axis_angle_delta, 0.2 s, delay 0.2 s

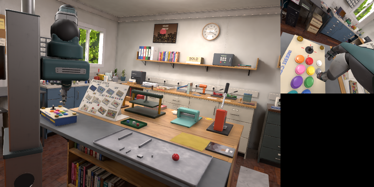R 179 510 134, 0 1 -100, 26 97 1, 57, tips 15 11 125, 23 84 126, 6 83 125. Base. Camera -138 -836 452, 58 80 -16, 82 -57 9

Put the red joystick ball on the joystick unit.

position: 6.0 -8.5 -0.6; rotation: -0.02 0.02 -1.00 9.7; gripper: 4.4; thumb: 0.0 1.1 -0.1; index: 0.0 -0.9 -0.1; middle: 0.0 -0.9 -0.1
base: 0.0 0.0 0.0
